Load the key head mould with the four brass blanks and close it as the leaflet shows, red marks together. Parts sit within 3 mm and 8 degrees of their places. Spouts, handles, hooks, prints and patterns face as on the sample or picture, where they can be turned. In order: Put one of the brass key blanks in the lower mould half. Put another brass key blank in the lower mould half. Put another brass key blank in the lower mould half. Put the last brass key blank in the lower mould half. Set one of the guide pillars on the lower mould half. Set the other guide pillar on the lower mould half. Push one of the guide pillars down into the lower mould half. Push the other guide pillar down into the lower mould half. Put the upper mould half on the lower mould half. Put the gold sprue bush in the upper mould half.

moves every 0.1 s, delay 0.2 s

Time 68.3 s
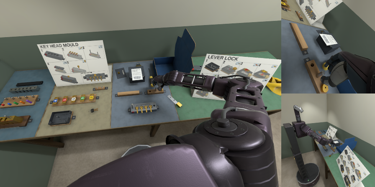C558 R527651359500600500448500585025t512521604i520557606m505558605r492534555l482533550e587578302 E479558

R500510499t500499500i501500500m500500501r500500501l500500501
R500505499t500505499i500497499m500498499r500500499l500500499
Rt500499500i500501500m500501500r500500501l500500501
Rt500504500i499498500m500498500r500500499l500500499
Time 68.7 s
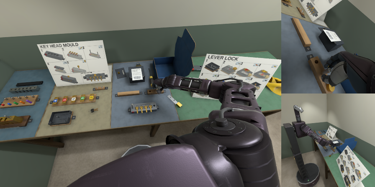C558 R527657359500600500448500585019t513524604i520555605m505556605r492534555l482533550e585582301 E479558

Rt500501501i500497501m500497501r500500501l500500501
hold
R499499499t500502501i500496500m500496500
Rt500503500i500494500m500495500
Rt500504500m500495500
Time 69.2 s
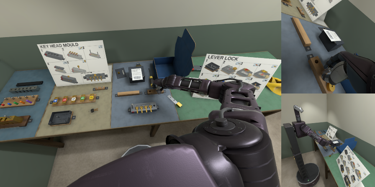C558 R527657359500600500448500585014t513527604i520552606m505553605r492534555l482533550e585582301 E479558

Rt500504500i500495500m500495500
Rt499500500i500495500m500499500
Rt500504499i499497499m500498499r500500499l500500499
Rt501509497i499496498m500496498r500500497l500500498
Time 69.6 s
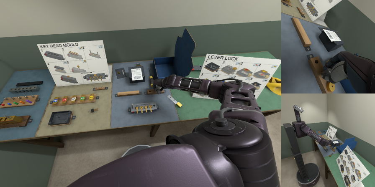C558 R527657359500600500448500585007t513529605i520547606m505549606r492534556l482533550e585582301 E479558

hold
Rt501508498l501500498
Rr500500498l501500498
Rm500495498r500500498
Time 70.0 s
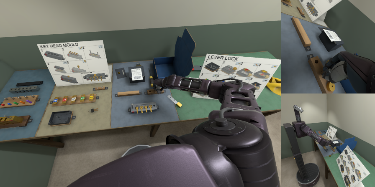C558 R527657359500600500448500585005t513530604i520545605m505549605r492534553l482533549e585582301 E479558

Ri499496499r500500498l500500498
Rr499500498
R499496499m499495498l500500498
R499489499t501508498r500501498l500501499
R499481499l500501499
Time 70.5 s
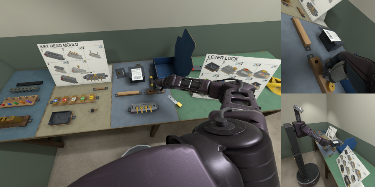C558 R527657359500600500448500585005t513530605i520545606m506548605r492534551l483533546e585582301 E479558

R500476499r500501499l500501499
R498474491t501509497
R496475476r499501499
R493482459i499496498m500494498l500501499
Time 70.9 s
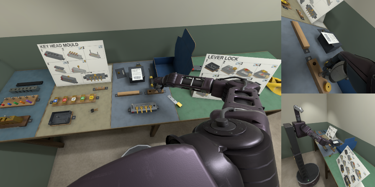C558 R527651359500600500448500585004t513530605i520545606m505548605r492534549l482534545e587579301 E479558

R491490448i499495498r500501499
R490497444r500501499e512494487
R490499444
R492504454
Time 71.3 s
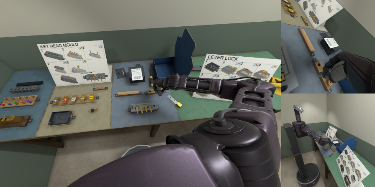C558 R525644346501600501448500585004t513530604i520545605m505548606r491535548l482535544e592575297 E479558

R495510470
R497512484
R498508494499500500500
hold
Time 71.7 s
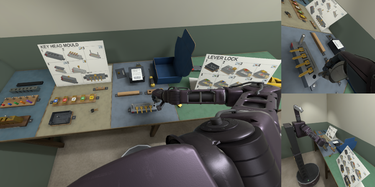C558 R522646329500600501448500585004t513530604i520544605m505548606r491536548l482535543e595576293 E479558

hold
hold
hold
R499501499501500501500i499497499m500494497l500500499
R498503499502500501500
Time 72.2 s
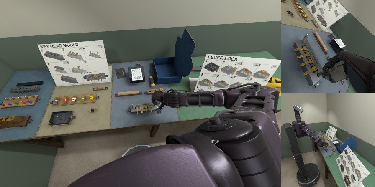C558 R522648327500600500448500585004t513530604i520544605m505548606r491536548l482535543e595577293 E479558

R499504499502500501500
R499504500
R499504500
R499504500
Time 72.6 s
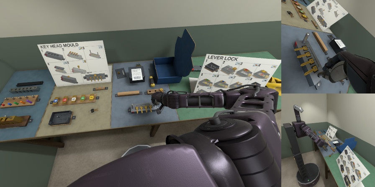C558 R522649327499600502448498585004t513530604i521544605m505548606r491536547l481535543e594578292 E479558

R499503499
hold
hold
hold
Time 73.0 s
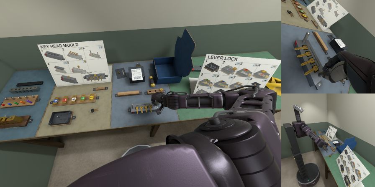C558 R522650327499600502448498585004t513530604i520544605m505548606r491536547l481535542e594579292 E479558

Rt500505499i499499500m500497499
Rt500501500i500501500m500500501
Rt500498500i500502500m500502500
Rt500496500i500504500m500504500
Rt500495500i501508500m500505499r500500501l500500501
Rt500495499i500509499m500505499r500499504l501497503
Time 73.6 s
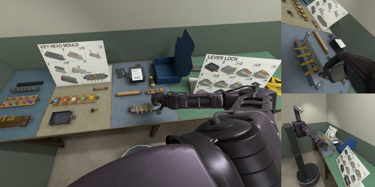C558 R522650327499600502448498585007t513529605i520546606m505550606r491536547l481535542e594579292 E479558

Rt500499500i500505500m500502500r500499503l500499504
Rr500498505l501498505
R499497500t500496500i499505500m500504500r500499504
R499491500r500499504l501499503
